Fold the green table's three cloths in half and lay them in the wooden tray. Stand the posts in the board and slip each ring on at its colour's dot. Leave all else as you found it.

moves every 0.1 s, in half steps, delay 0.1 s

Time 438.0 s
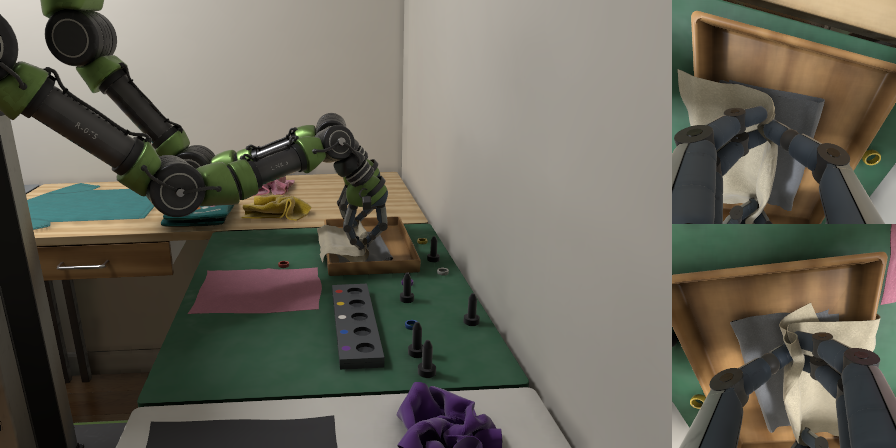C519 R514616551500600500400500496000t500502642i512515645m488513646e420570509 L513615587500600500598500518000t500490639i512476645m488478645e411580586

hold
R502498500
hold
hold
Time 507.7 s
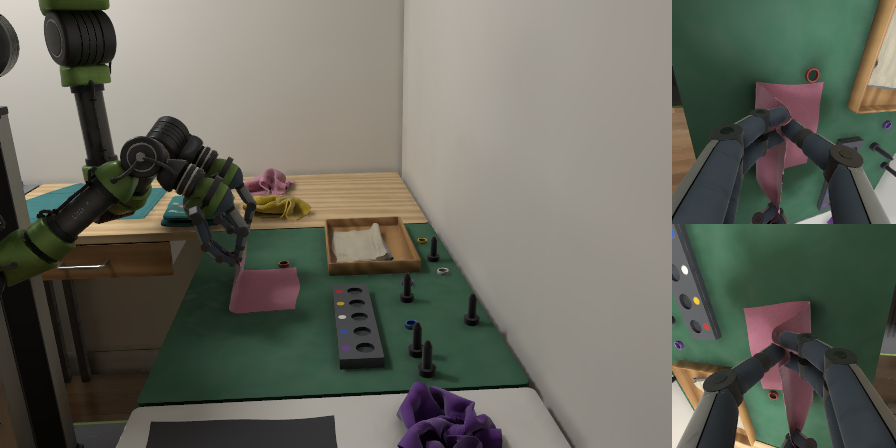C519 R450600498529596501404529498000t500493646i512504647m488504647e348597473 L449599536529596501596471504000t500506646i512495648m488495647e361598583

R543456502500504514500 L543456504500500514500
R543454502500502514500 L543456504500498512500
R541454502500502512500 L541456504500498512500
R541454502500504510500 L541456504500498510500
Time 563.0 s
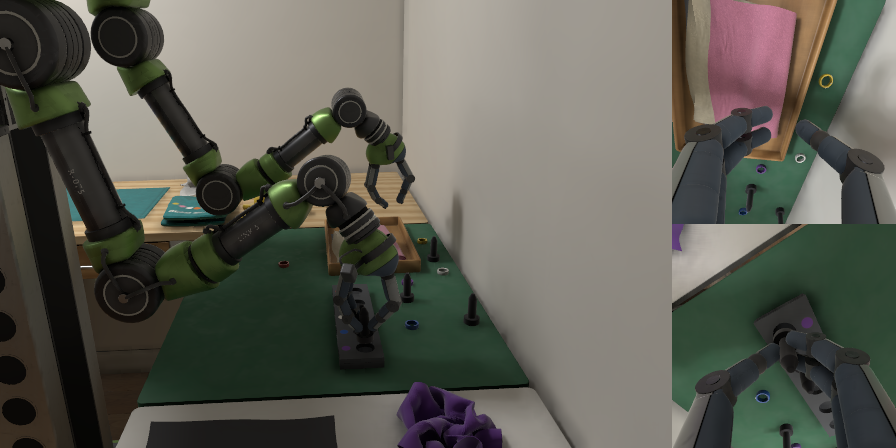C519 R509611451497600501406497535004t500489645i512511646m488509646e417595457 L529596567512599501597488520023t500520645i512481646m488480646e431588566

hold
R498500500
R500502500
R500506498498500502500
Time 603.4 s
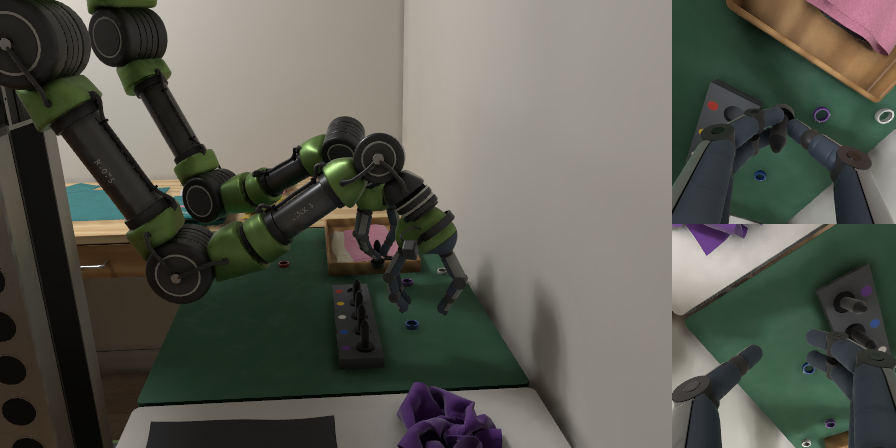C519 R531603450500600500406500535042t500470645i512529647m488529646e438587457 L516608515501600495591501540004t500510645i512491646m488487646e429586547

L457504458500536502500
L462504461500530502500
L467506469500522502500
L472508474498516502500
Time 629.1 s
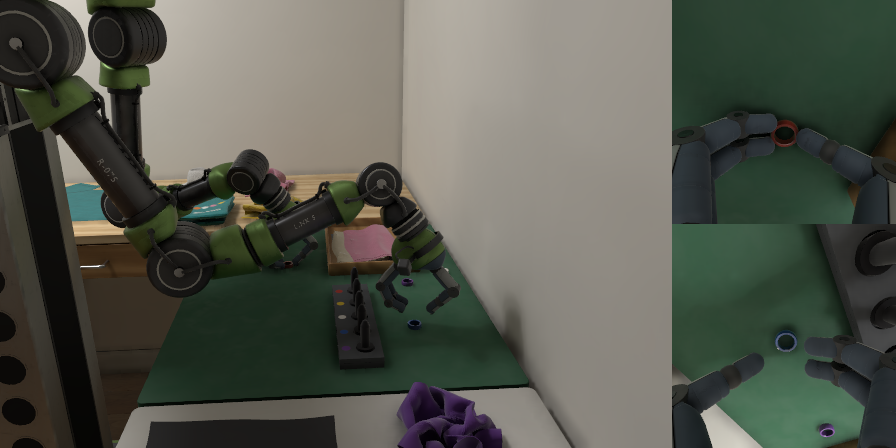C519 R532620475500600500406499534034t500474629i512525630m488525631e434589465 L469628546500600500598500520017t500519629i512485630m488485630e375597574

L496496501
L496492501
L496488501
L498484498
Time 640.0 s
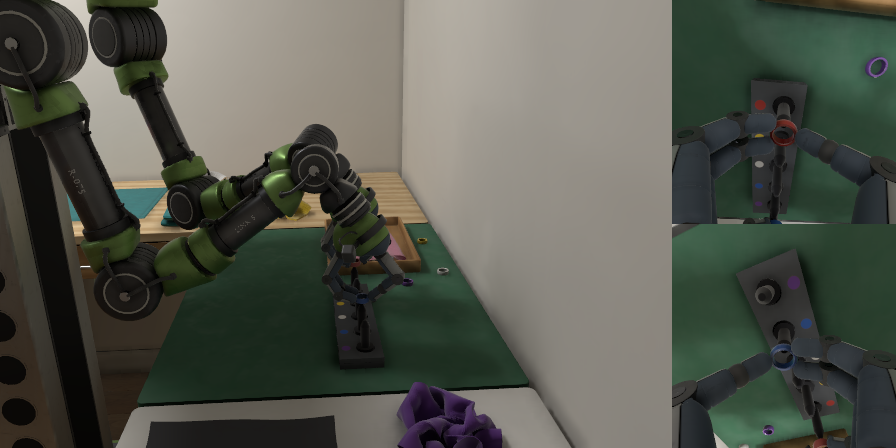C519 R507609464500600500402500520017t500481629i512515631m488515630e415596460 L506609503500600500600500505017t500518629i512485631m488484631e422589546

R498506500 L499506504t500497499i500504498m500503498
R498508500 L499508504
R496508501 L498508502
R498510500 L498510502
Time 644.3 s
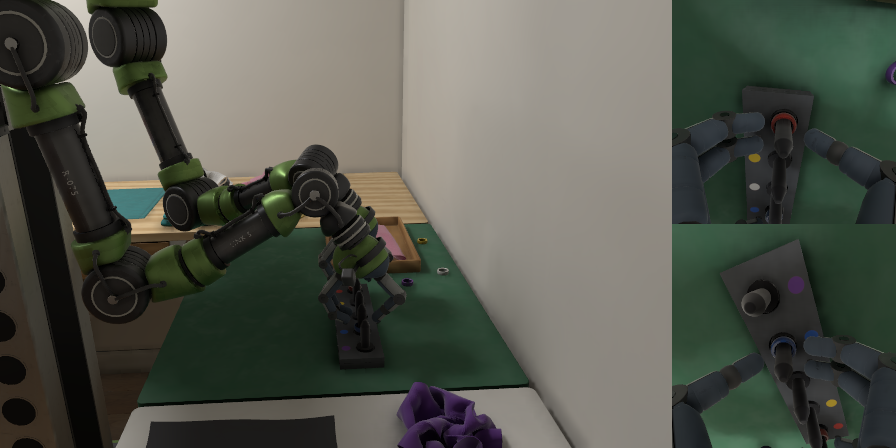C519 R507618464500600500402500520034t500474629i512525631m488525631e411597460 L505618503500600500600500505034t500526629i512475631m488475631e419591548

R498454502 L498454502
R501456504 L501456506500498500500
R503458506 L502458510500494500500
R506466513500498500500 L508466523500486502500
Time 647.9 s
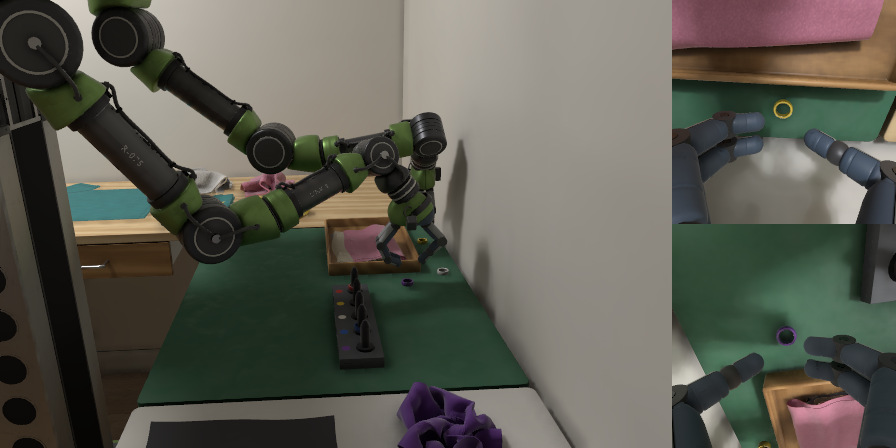C519 R534617519500600500400500500034t500474629i512525631m488525631e441582482 L549615578502600500499500600034t500526629i512475631m488475631e461564565

R498514498 L500514498
hold
hold
hold
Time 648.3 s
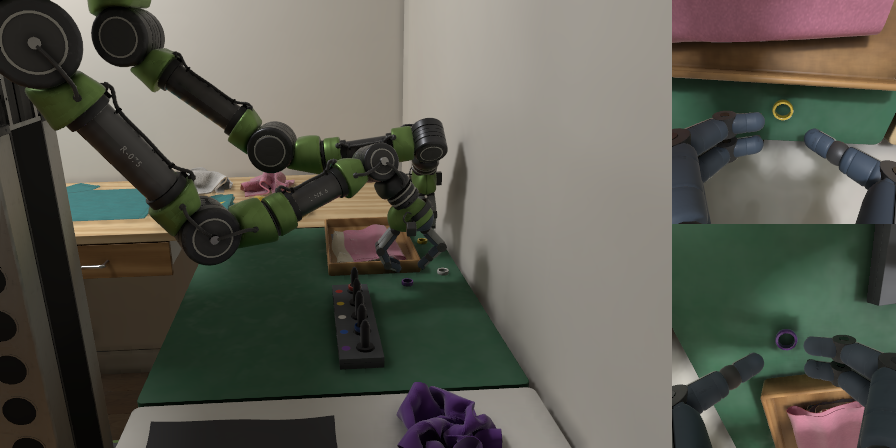C519 R534620519500600500400500500034t500474629i512525631m488525631e440582481 L550617578503600500499500600034t500526629i512475631m488475631e462563564

L498498500
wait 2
R498502500 L498502500
R498506500 L498506498
R498510498 L498512498
R498512498 L498518498
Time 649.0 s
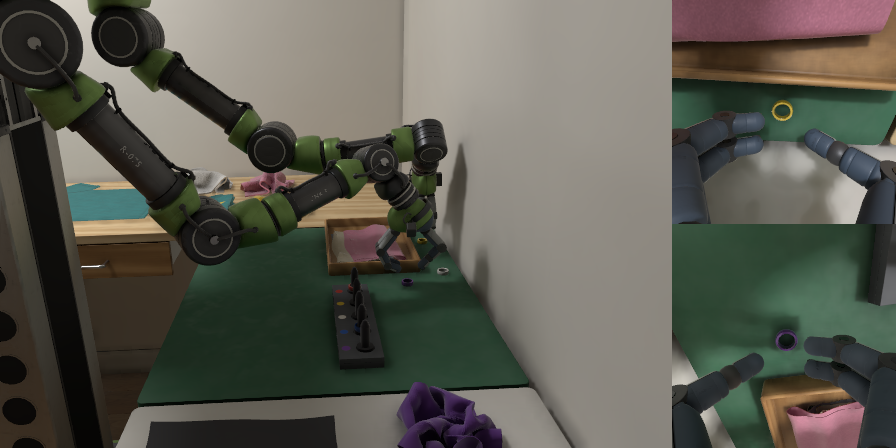C519 R534620519500600500400500500034t500474629i512525631m488525631e440582481 L550618578503600500499500600034t500526629i512475631m488475631e462563564

R498514498 L496522499
R498516498 L496524499
R498516498 L496524499
R498516498 L498522498
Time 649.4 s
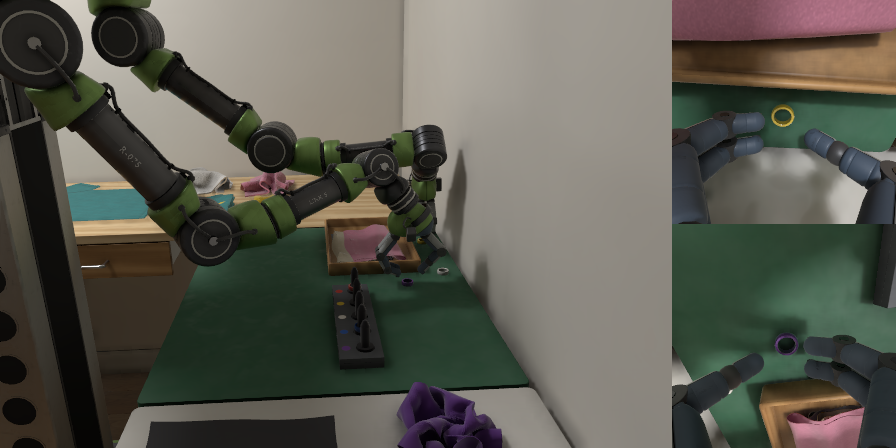C519 R534623519500600500400500500034t500474629i512525631m488525631e440583481 L550621578503600500499500600034t500526629i512475631m488475631e462563564

R498516500 L498522498
R498516500 L498520500
R498514498 L498518500
R498512498 L498512500
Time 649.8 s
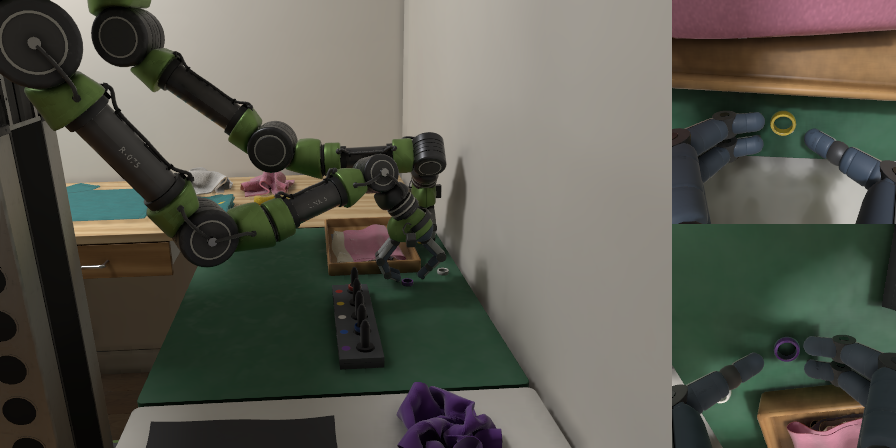C519 R534626519500600500400500500034t500474629i512525631m488525631e439583481 L550625578503600500499500600034t500526629i512475631m488475631e462563564

R498510498 L498510498
R498510498 L498508498
R498508500 L498506498
R498506500 L496504501
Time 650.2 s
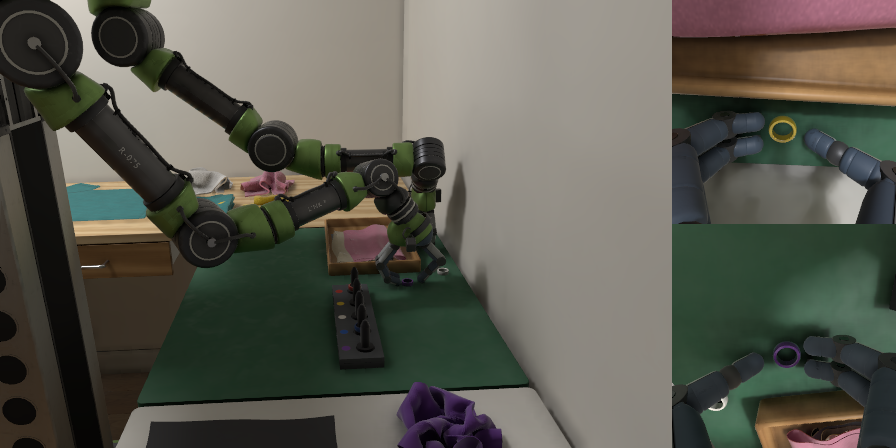C519 R534628519500600500400500500034t500474629i512525631m488525631e439583481 L550628578503600500499500600034t500526629i512475631m488475631e462563564

L496504501
Rt500500501
hold
hold
Rt500504501i500495500m500495500 Lt500496501i500505500m500505500
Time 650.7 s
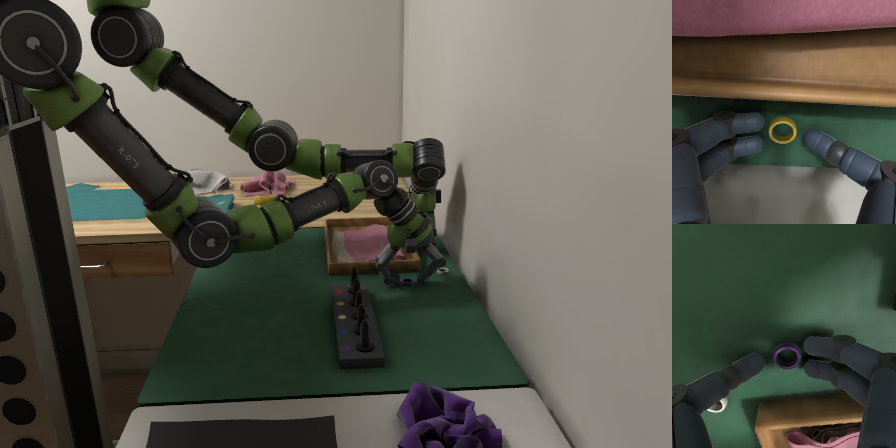C519 R534628519500600500400500501034t500474629i512525631m488525631e439583481 L550628578503600501499499600034t500526629i512475631m488475631e462563564

hold
Rt500505500i500495500m500495500 Li500505500m500505500
R496504499t500505500i500495500m500495500 L497504496t500495500i500505500m500505500
Rt500505500i500495500m500495500 Lt500495500i500505500m500505500
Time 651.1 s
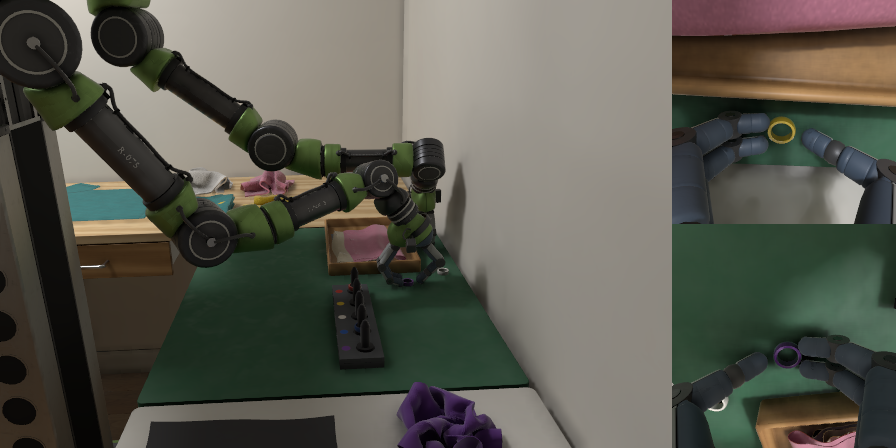C519 R534628520501600500400501500024t500478629i512520631m488519631e439583481 L550628579503600501499499600026t500523629i512480631m488480631e463562564

Rt500505500i500495500m500495500 Lt500495500i500505500m500505500
Rt500505500i500495500m500495500 Lt500495500i500505500m500505500
Rt500500501i500498500m500495500 Lt500495500i500505500m500505500
Rt500501499i500499499m500499499 Lt500501500i500500499m500505500
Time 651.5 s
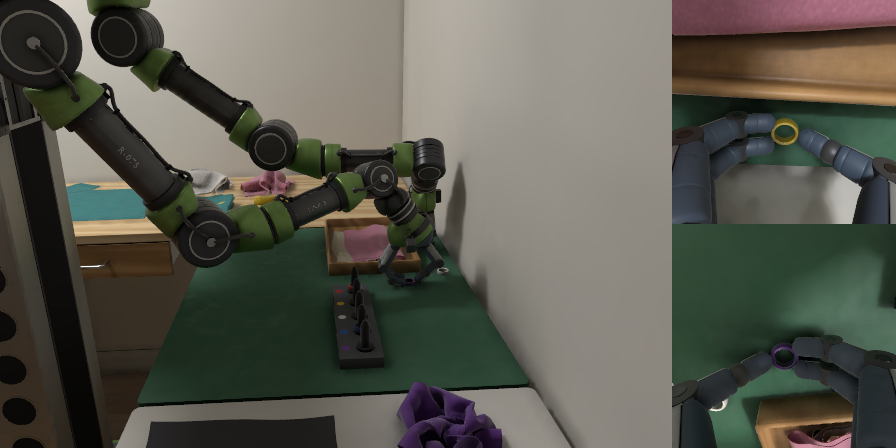C519 R534628520501600500400501500017t500481630i512516631m488515631e439583481 L550628579503600501499499600018t500520629i512484631m488485631e463562564

Rt500503498i500498498m500498498 Lt500501500i500499499m500503499
Rt500504498 L495504497498500500500t500497499i500503499m500501499
Lt500495499i500504499m500501499
Ri500497499 Lm500501499
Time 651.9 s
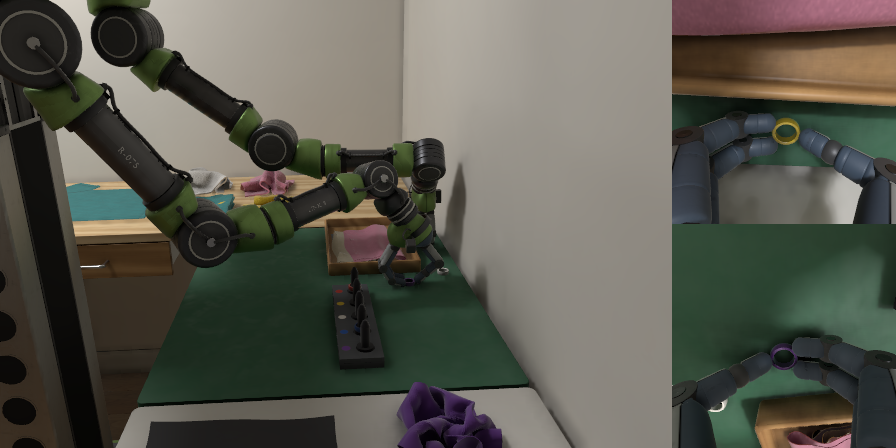C519 R534628519500600500400500500017t500481629i512516630m488515630e439583481 L550628578503600501499499600018t500521629i512485631m488488631e463562564

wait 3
R498498498 L495500497
R498496498 L495496497
R498492498 L495494497
R498488498 L498488498
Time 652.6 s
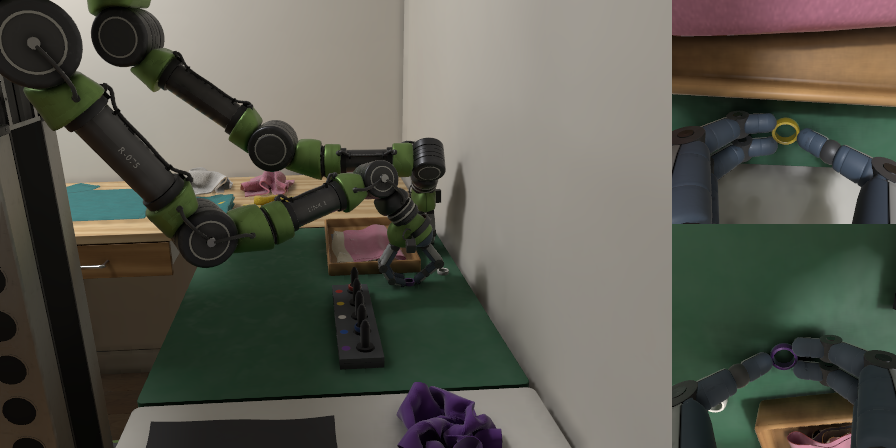C519 R534628519500600500400500500017t500481629i512516631m488515630e439583481 L550628578503600500499500600017t500520629i512485631m488487631e462563564

R498484498 L498484498
R498480498 L498480500
R498478498 L496478501
R498476500 L496478501
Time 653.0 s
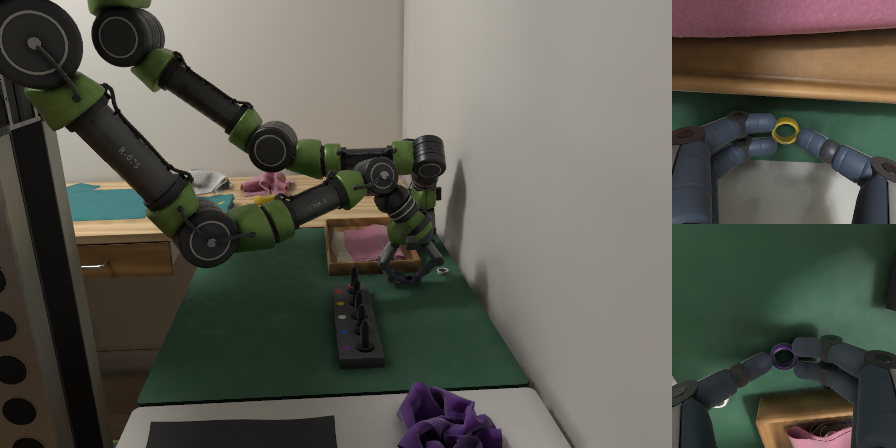C519 R534626519500600500400500500017t500481629i512516631m488515630e439583481 L550626578503600500499500600017t500520629i512485631m488487631e462563564

R498478500 L498476498i500505497
R498476500 L498476498
R498476498 L498476498
R498476498 L498476498
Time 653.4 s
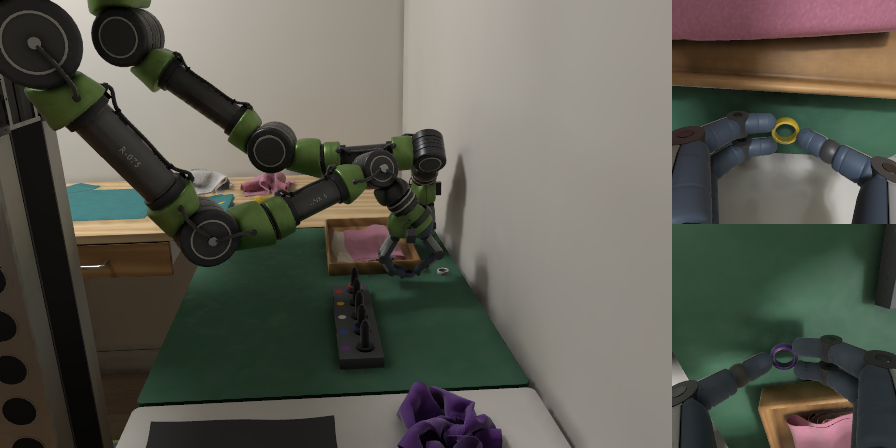C519 R534623519500600500400500500017t500481629i512516631m488515630e440583481 L550623578503600500499500600017t500520629i512485631m488487631e462563564

R498476498 L496476499
R500476498 L498476500
R500476500 L498476500
R498480500 L498480500
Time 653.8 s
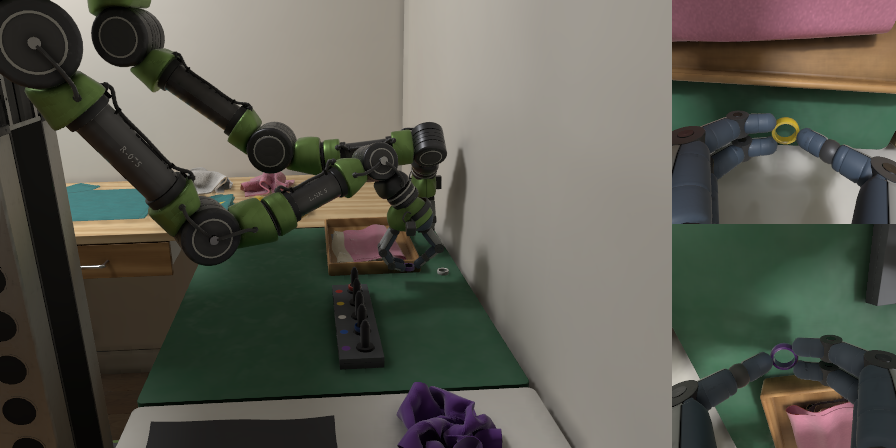C519 R534619519500600500400500500017t500481629i512516631m488515630e440582481 L550619578503600500499500600017t500520629i512485631m488487631e462564564

R498484500 L498482498
hold
R498494498
hold
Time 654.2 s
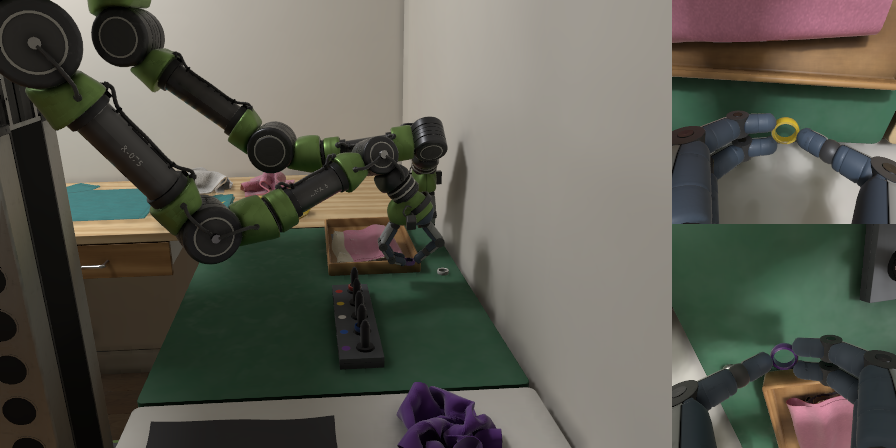C519 R534616519500600500400500500017t500481629i512516631m488515630e441582482 L550616578503600500499500600017t500520629i512485631m488487631e462563564

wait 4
R498500498
hold
hold
R497496492 L493496495500502500500
R498492486 L490494487500506500500
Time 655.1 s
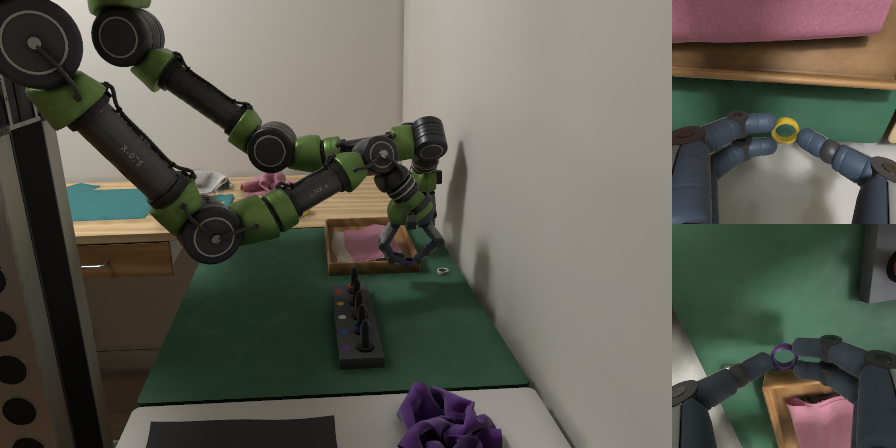C519 R534616519500600500400500500017t500481629i512516631m488515630e441582482 L550616578503600500499500600017t500520629i512485631m488487631e462563564

R496488476500502500500 L483488478500510500500
R497484466500504500500 L477484469500514500500
R495480456500506500500 L472480460500518500500
R494476448500508500500 L466480452500522500500
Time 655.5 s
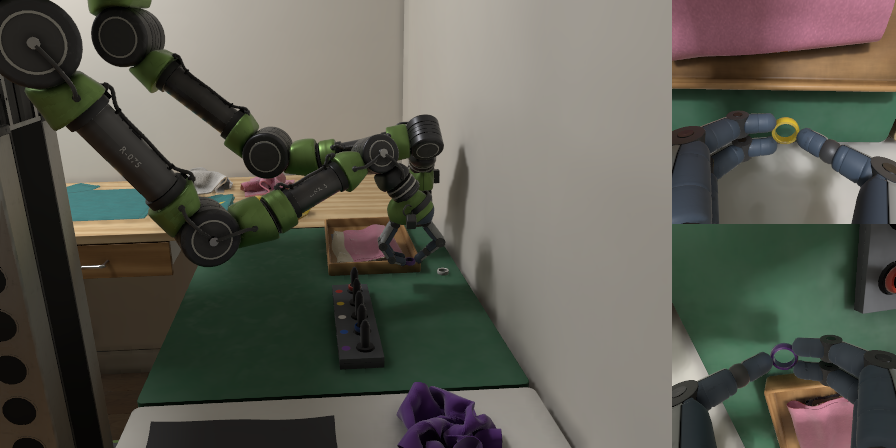C519 R533615515500600500400500502017t500481629i512516631m488515630e440582480 L547615574503600500504500600017t500520629i512485631m488487631e459566563

R494474444500508500500 L466476447500524500500
R493474442500508500500 L464478447500526500500
R491474443498508500500 L463478445500526500500
R491476443498508500500 L463480445500528500500
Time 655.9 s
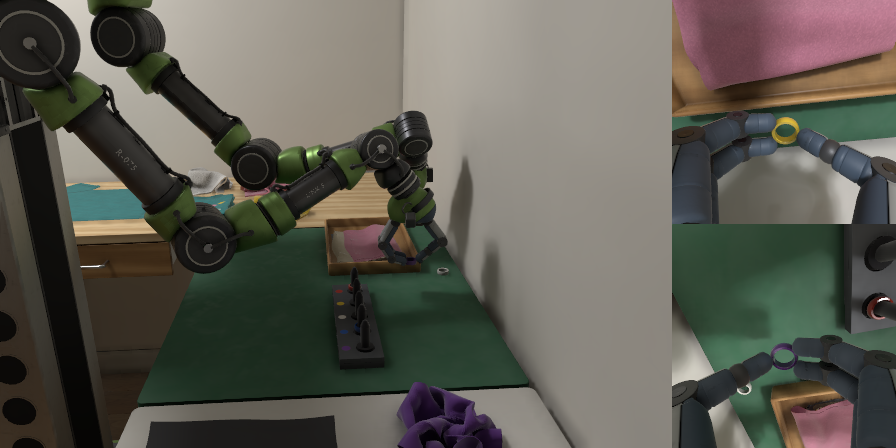C519 R533611506500600501400500506017t500481629i512516631m488515630e440584477 L542611566503600500518500598017t500520629i512485631m488487631e454572560

R487480443500508500500 L465482441500530500500
R483486444500506500500 L464486437500534500500
R479492444500506500500 L465490432500538502500
R477494445500506500500 L465494430500540502500
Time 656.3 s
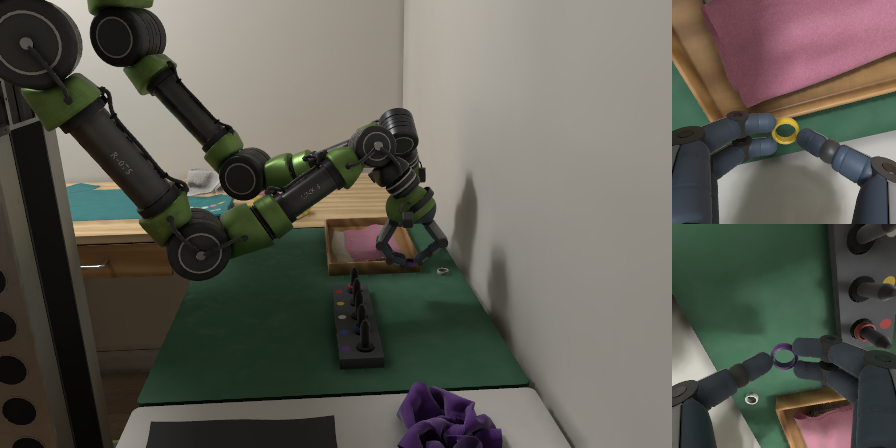C519 R531608497500600500401500510017t500482629i512516631m488515630e438585474 L537609556503600499535500594017t500520629i512485631m488487631e448576557

R475496445500506500500 L467494428500540502500
R476498447500506500500 L467494428500542500500t500497499i500505497m500501500
R474498447498506500500 L467494428500542500500
R474498447498506500500 L467496428500542502500
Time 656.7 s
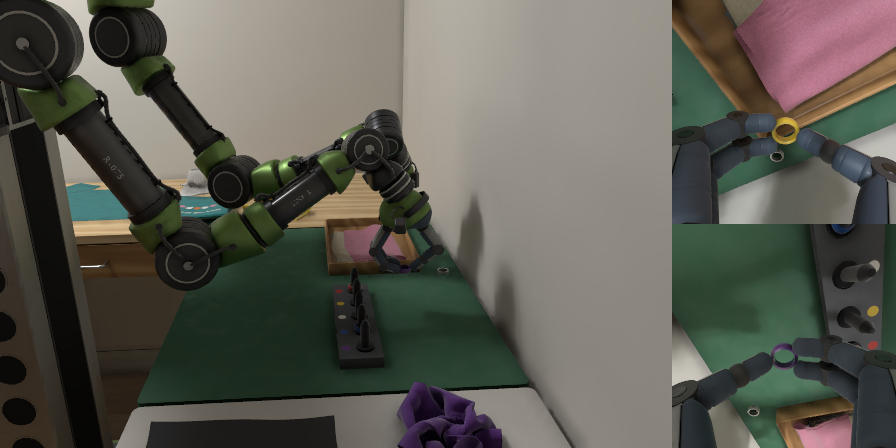C519 R527607488500600501401500514017t500482629i512516631m488515630e435588470 L531608545502600499556500583017t500520629i512485631m488487631e442580553

R473496445498508500500 L467496428500542502500
R476498447 L467496428500542502500
R476498447500506500500 L465496428500542500500
R474498447500506500500 L467494428500542500500
